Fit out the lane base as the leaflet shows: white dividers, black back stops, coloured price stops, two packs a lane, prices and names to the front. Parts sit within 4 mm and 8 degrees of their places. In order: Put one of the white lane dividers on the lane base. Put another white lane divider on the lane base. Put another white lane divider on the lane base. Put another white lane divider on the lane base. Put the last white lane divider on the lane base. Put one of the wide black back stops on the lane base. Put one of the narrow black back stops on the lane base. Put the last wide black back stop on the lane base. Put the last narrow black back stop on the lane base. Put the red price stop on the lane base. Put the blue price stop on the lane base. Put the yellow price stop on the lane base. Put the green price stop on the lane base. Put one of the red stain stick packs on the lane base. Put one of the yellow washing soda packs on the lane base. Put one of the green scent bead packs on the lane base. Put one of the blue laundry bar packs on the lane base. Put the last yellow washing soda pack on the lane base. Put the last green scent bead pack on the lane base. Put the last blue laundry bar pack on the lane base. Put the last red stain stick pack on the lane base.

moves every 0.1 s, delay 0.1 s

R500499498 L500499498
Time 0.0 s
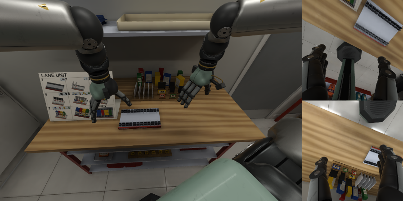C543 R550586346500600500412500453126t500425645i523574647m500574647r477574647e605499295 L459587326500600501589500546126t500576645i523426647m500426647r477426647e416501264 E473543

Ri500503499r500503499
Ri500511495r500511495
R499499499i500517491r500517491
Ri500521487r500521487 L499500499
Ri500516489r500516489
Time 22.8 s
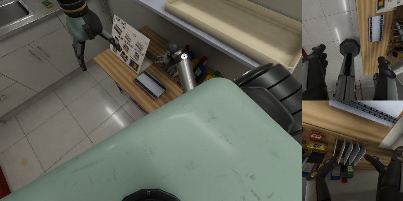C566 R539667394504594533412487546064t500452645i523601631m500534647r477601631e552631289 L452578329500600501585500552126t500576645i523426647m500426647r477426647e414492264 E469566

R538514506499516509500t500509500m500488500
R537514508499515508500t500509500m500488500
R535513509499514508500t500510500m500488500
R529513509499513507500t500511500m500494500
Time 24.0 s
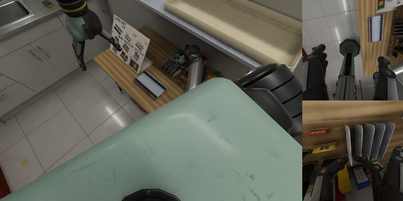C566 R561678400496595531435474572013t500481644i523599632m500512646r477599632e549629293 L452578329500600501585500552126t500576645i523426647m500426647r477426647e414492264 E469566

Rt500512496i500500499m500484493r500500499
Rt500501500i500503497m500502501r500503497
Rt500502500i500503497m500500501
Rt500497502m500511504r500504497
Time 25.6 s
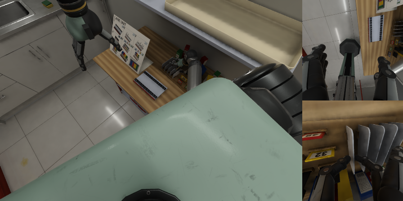C566 R561687401496595531435474572006t500487645i523598633m500511646r477603629e552629293 L452578329500600501585500552126t500576645i523426647m500426647r477426647e414492264 E469566

Rt500504500
R500499499500499500500t500504500m500495500
Rt500501500m500499499
R500498499t500503498i500504497m500493496r500498502
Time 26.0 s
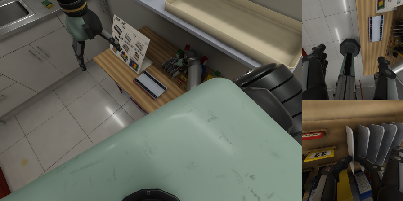C566 R561687401496595531435474571000t500490645i523598633m500508647r477603629e552629293 L452578329500600501585500552126t500576645i523426647m500426647r477426647e414492264 E469566

R500493498t500507496i500501500m500487493r500494505
R499487498t500509495i500496503m500484492
R496485497500501499500t500509496i500493506m500486493r500494505
R492485494498502498500i500493505r500494505
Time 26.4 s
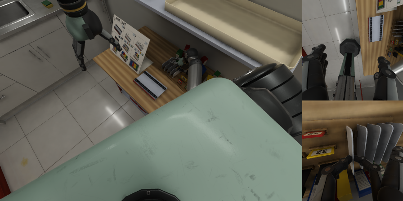C566 R560683400496595531435474571000t500491644i523594636m500507645r477597634e551629293 L452578329500600501585500552126t500576645i523426647m500426647r477426647e414492264 E469566

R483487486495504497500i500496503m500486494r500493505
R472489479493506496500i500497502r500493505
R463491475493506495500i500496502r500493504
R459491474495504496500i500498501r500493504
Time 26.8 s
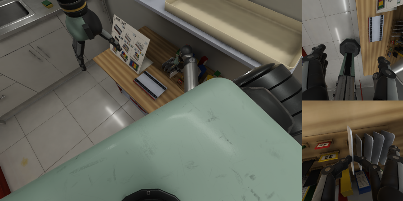C566 R549679393504597523439484578000t500491644i523589640m500506646r477589639e551630289 L452578329500600501585500552126t500576645i523426647m500426647r477426647e414492264 E469566

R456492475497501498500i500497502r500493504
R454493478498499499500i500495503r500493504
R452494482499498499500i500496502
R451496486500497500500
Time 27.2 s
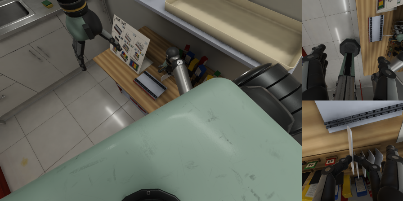C566 R530676384506598520439488578000t500491644i523584643m500506646r477581644e551631286 L452578329500600501585500552126t500576645i523426647m500426647r477426647e414492264 E469566

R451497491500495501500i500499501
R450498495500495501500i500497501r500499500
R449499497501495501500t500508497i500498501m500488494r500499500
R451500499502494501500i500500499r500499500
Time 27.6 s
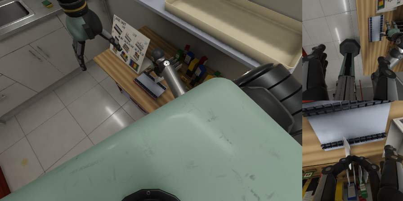C566 R508676382505598521434487574000t500492644i523581644m500504645r477579645e547630290 L452578329500600501585500552126t500576645i523426647m500426647r477426647e414492264 E469566

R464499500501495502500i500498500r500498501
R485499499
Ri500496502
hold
